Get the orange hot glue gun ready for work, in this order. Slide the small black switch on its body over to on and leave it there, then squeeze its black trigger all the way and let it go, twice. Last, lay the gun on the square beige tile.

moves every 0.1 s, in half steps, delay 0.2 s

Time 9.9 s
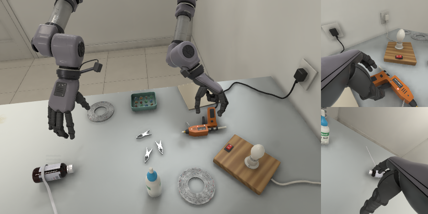C548 R425626353499600500475500403096t515488623i526605624m505606625r484606622l460602603e421545452 L534645374493590457401500516060t515491625i524415626m505416625r489460566l473463560e522562469

L500530498
L500520500
L500514502
hold
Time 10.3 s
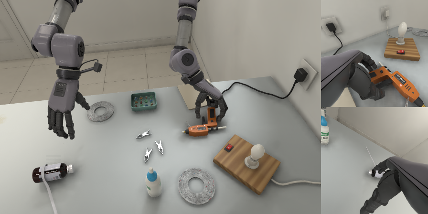C548 R425626353499600500475500403096t515488623i526605624m505606625r484606622l460602603e421545452 L534651374493590457401500516060t515491625i524415626m505416625r489460566l473463560e522562464

hold
hold
hold
hold
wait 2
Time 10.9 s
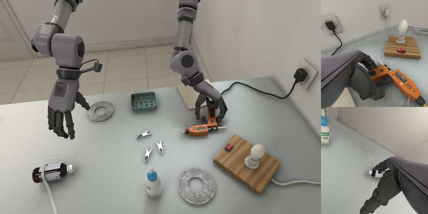C548 R425626353499600500475500403096t515488623i526605624m505606625r484606622l460602603e421545452 L534653374493590457401500516060t515491625i524415626m505416625r489460566l473463560e522562463

hold
hold
hold
hold
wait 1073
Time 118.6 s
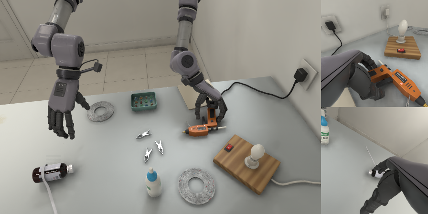C548 R425626353499600500475500403096t515488623i526605624m505606625r484606622l460602603e421545452 L534653374493590457401500516060t515491625i524415626m505416625r489460566l473463560e522562463

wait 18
Lt500498500i500502500m500503500
Lt500496500i500504500m500505500
Lm500505500
Lt500496500i500504500m500505500
Lt500496500i500505500m500505500
